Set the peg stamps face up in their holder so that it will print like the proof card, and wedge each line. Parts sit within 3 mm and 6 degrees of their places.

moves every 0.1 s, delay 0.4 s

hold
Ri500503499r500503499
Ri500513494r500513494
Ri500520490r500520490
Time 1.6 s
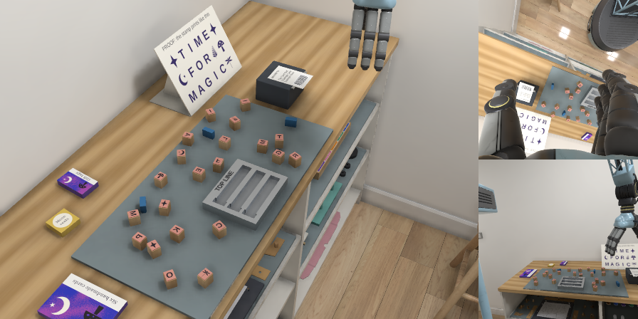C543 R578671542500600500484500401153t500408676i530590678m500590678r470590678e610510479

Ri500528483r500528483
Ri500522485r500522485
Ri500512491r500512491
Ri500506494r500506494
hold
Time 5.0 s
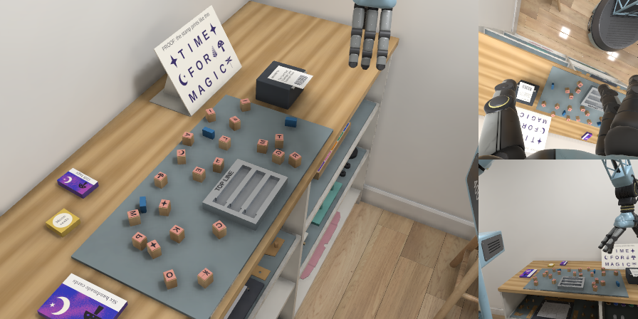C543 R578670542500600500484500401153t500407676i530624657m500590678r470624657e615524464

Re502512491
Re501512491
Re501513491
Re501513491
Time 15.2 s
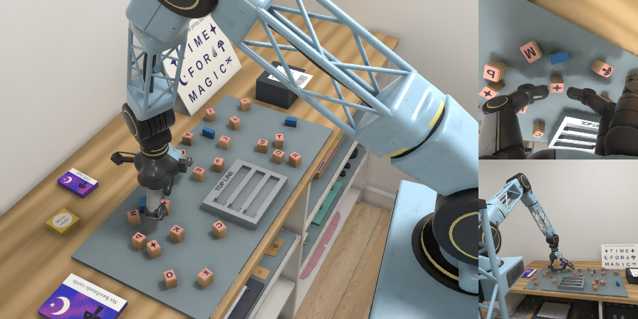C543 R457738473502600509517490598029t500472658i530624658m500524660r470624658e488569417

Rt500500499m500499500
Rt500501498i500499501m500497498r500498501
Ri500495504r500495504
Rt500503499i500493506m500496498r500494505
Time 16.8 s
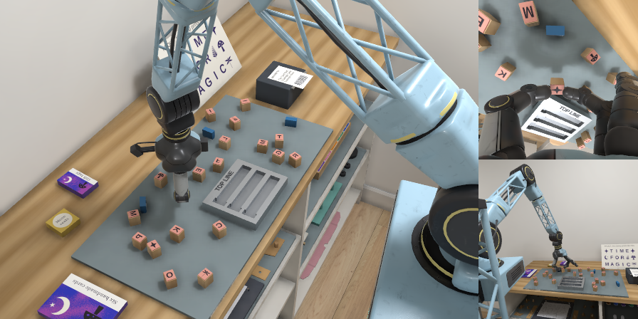C543 R470730481499599512483488598019t500476658i530610669m500518660r470612667e498560425

R536504522502474501500i500496502r500501499e539498535
R535506522502475501500r500500499e542501538
R534508521502476501500r500497502e544504538
R530509518501478501500e542506535
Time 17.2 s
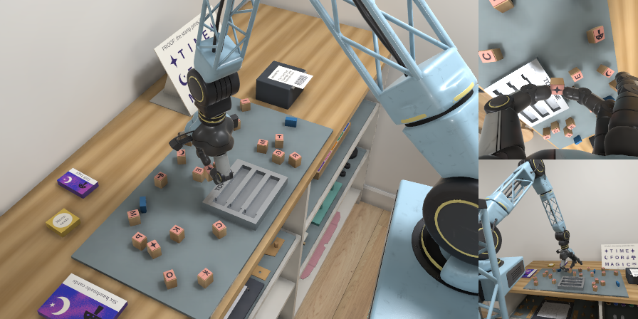C543 R486727491493599514446485583019t500476658i530609669m500518660r470608670e515553440

R523507514501483501500e535506527
R515505510501489501500e525504518
R507502504500495501500e513502509
Re505501503
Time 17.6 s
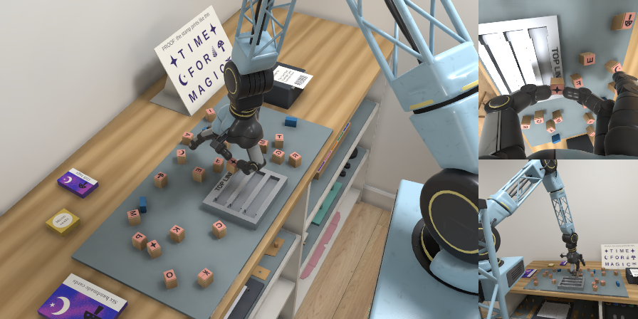C543 R500730499488598513421482558019t500476658i530605671m500518660r470607670e531554454

hold
R500500500
hold
R500503501500500499500
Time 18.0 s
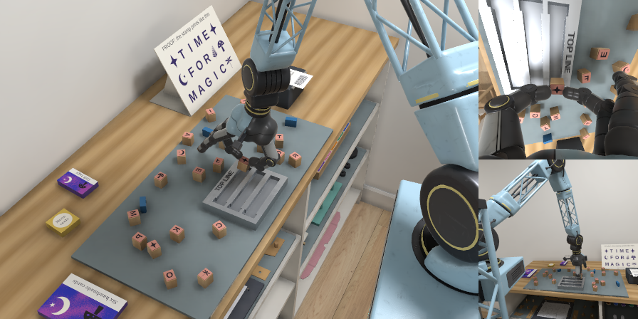C543 R505731502485598511413481546019t500476658i530605671m500518660r470606671e542556462

R500507501500501498500
R500507501500501498500
R501504500
R502501499500500499500
R503501499500500498500
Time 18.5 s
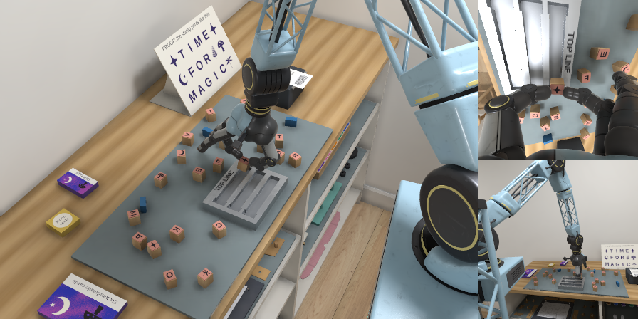C543 R505732502485598511414481547019t500476658i530605671m500518660r470606671e541556462

R501502499498500496500
R499502501497500494500
R497503502495500491500
R496503503494500489500
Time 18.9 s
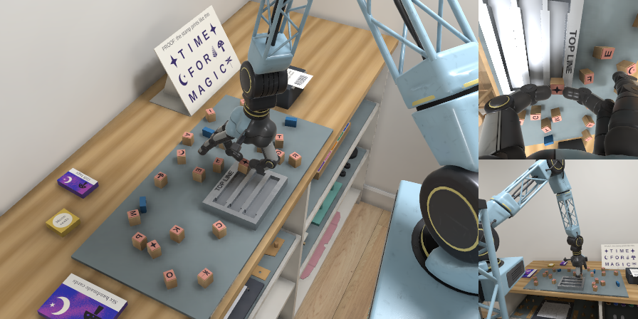C543 R505734503487599511414483548019t500476658i530605671m500518660r470606671e538557462

R496503503496500492500
R499503503
R501503503499500499500
R501503502499500500500
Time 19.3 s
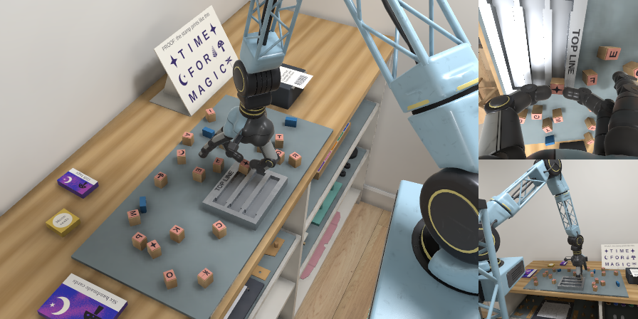C543 R506735503495600507413492548019t500476658i530605671m500518660r470606671e531559459

R500502501499500501500
hold
hold
hold
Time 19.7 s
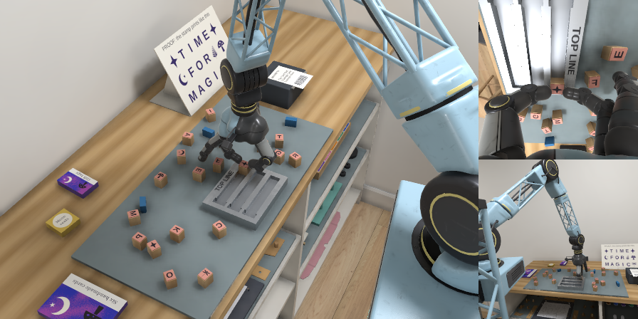C543 R505736504502600503412500548019t500476658i530605671m500518660r470606671e524562457

hold
Rt500502499
R500499500t500501500m500498499
R500497500t500499500m500501500
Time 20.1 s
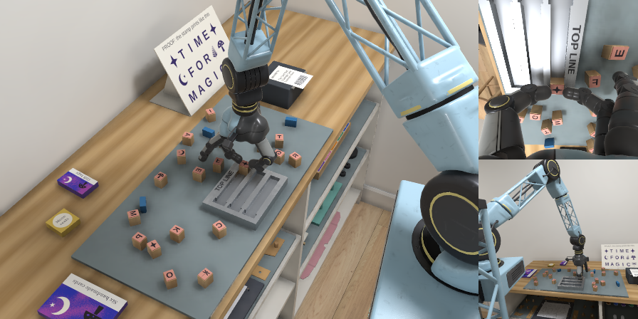C543 R505736504501600502412500548019t500476658i530605671m500518660r470606671e525562458

R500495500
R502493502500502500500t500499500
R505491505500506500500t500497500i500506496m500505500r500506496
R511491513500514500500t500494500i500512492m500508500r500512491
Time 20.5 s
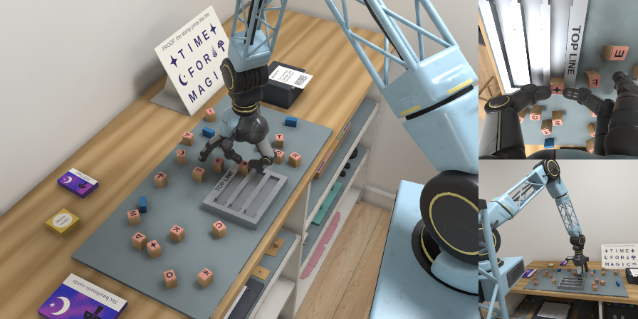C543 R505736504501600502412500548019t500476658i530605671m500518660r470606671e525562458

R517493521500523501500t500494500i500513491m500509500r500515489
R525497530500532501500t500496500i500511492r500512491
R529500536500538501500i500508494r500508494
R532502539500541501500i500506495r500504496
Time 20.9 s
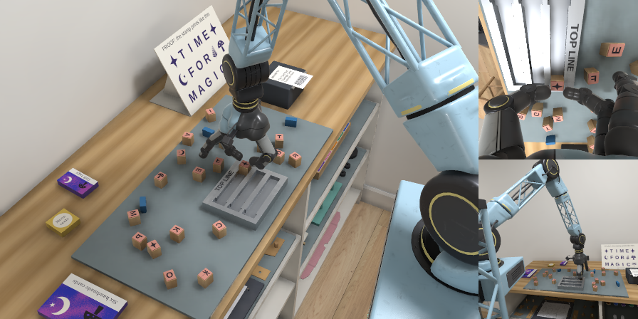C543 R506734505501600502414499551021t500475658i530606670m500519660r470606671e526561457

R531503540501542502500i500504497r500502498
R530505536501538501500
R526507531501533501500i500501499r500502499
R517506522501523500500
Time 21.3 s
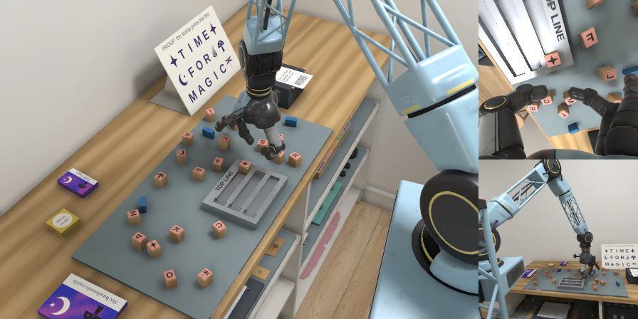C543 R515732516501600502442499581035t500470658i530620660m500528660r470622659e529562460

R511504513501515500500
R505502506
R502501502501502500500
hold
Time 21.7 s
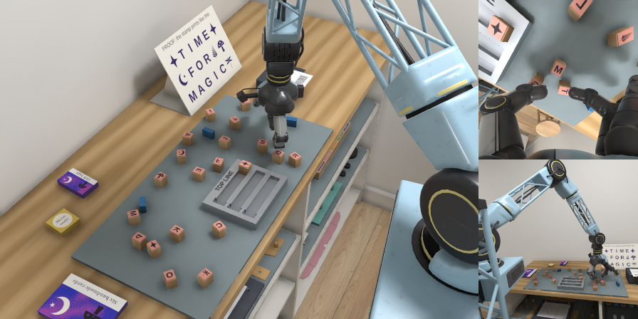C543 R526734531500600503492498600036t500469658i530624657m500528660r470624657e530568466

hold
hold
hold
R499505499500499499500t500502500m500499500
